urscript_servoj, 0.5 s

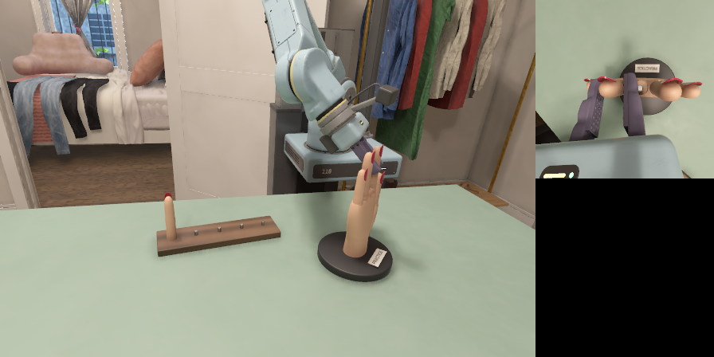R joints 58 43 43 100 14 47 68, 593 -144 980, 41 58 -70, 82 -58 0, 23. Torso joints 499. Camera 1066 -439 1178, -89 21 -40, 21 98 4
servoj([1.0118, 0.7447, 0.7534, 1.7442, 0.2446, 0.8251, 1.1880])
rq_move(175)
set_torso([0.499])

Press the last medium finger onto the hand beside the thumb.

servoj([0.9870, 0.6747, 0.6906, 1.6999, 0.1161, 0.9371, 1.1818])
